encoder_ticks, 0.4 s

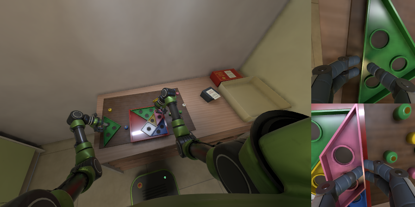R joints 1 17 86 30 -100 98, 573 -196 73, -1 -17 -98, -5 -98 17, 0, tips 0 -7 144, 12 7 146, -12 7 146. L joints 18 19 75 44 -105 80, 561 291 39, 0 -9 -100, 2 -100 9, 12, tips 0 15 145, 12 -14 146, -12 -13 146. Torso joints 671. Base. Camera 106 -18 868, 58 -15 -80, -25 -97 0
2056,2243,3027,2394,910,3168,0,0,-7,144,12,7,146,-12,7,146,2258,2266,2899,2551,854,2963,12,0,15,145,12,-14,146,-12,-13,146,671,0,0,2048

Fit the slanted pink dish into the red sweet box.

2053,2239,2993,2388,943,3153,0,0,15,132,12,-15,134,-12,-15,134,2258,2266,2887,2549,863,2954,11,0,14,145,12,-14,146,-12,-13,146,671,0,0,2048
